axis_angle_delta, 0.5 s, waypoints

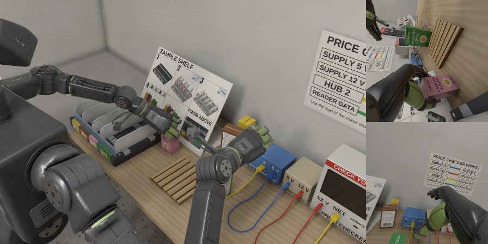R 482 -370 262, 64 26 -73, 76 -35 54, 96, tips 15 -12 123, 21 106 124, 4 106 125, -13 107 122, -28 104 102. L 556 -33 85, 63 -10 -77, 14 99 -1, 48, tips 15 -10 125, 24 -73 125, 6 -73 125, -10 -40 65, -21 -39 59. Base. Camera -190 -676 887, 63 49 -61, 62 -79 0

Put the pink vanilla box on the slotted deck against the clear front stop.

right rotation: -0.35 -0.94 0.02 0.1; thumb: 0.0 0.0 0.0; ring: 0.0 0.0 0.0
left position: 0.1 0.0 1.5; gripper: 3.1; thumb: 0.1 -2.1 -0.3; index: -0.1 1.1 -0.2; middle: 0.0 1.0 -0.3; ring: 0.0 0.0 -0.6; little: 0.1 -0.1 -0.5
base: 0.0 0.0 0.0
